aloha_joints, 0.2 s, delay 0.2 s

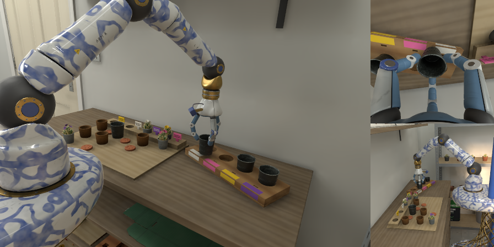R joints 15 42 -7 85 5 54 -71, 561 -178 102, -1 0 -100, 67 74 -1, 54, tips 0 -35 146, 29 17 146, -31 19 146. Torso joints 595. Base. Camera -167 -523 435, 81 49 -33, 53 -84 5
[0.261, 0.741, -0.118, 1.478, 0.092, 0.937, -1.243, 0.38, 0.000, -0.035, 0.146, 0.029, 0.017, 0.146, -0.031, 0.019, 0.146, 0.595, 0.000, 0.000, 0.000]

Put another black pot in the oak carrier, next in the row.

[0.357, 0.888, -0.113, 1.196, 0.089, 1.065, -1.314, 0.28, 0.000, -0.030, 0.146, 0.023, 0.013, 0.145, -0.024, 0.014, 0.145, 0.595, 0.000, 0.000, 0.000]
